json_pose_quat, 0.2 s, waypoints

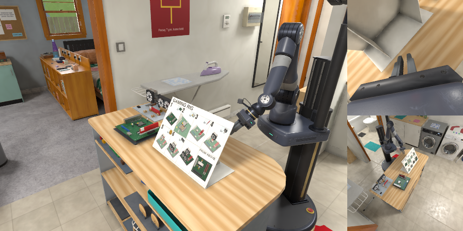R 468 157 131, 70 -13 -70, -19 -98 0, 13. Base. Camera 932 1051 666, -17 -89 -42, -98 20 -2
{"arm": {"position": [0.468, 0.157, 0.131], "rotation": [0.034, 0.918, -0.087, 0.384], "gripper": 0.013}, "base": [0.000, 0.000, 0.000]}

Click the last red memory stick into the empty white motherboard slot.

{"base": [0.018, -0.056, 0.073]}
